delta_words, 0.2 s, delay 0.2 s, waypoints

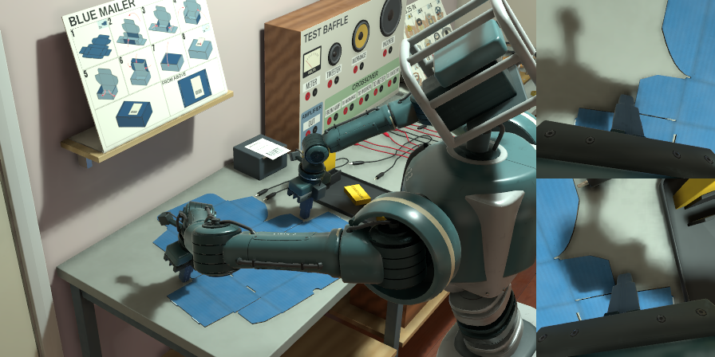R 91 1045 1639, -10 99 12, 74 0 67, 0. L -202 1044 1369, -23 94 25, 75 1 66, 0. Base. Camera 1858, 0 50 87, 100 1 0

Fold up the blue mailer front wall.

R right 2 down 2 near 14 tipnear 1 L right 5 near 10 tipaway 0 B500500500
